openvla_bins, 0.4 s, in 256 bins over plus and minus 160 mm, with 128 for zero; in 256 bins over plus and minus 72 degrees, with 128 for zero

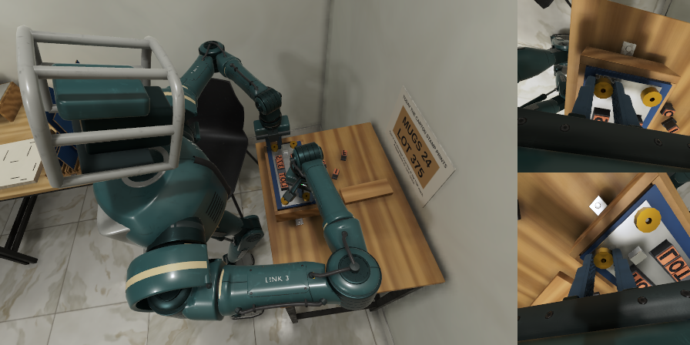R 148 70 848, 14 52 84, -90 -29 33, 25. L 55 -93 966, 13 53 84, 99 -16 -5, 24. Base. Camera 856, -14 -53 -84

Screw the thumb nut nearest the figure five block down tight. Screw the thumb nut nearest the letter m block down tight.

128 128 128 130 135 138 36 128 128 128 130 134 138 36 128 128 128
